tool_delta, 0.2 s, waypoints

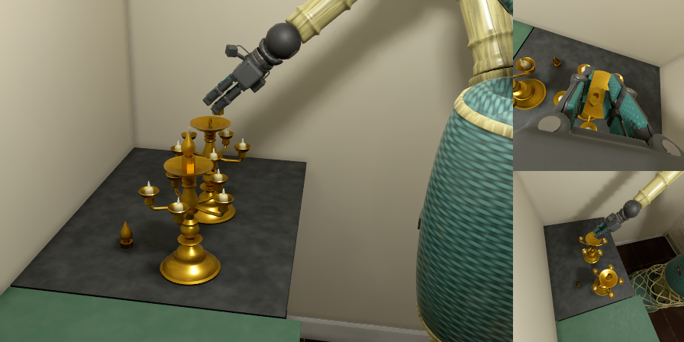R -89 436 1378, -71 70 9, 13 1 99, 26. Camera 772, 1 42 91, 100 -3 0

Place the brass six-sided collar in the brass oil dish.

R485515486499500501489
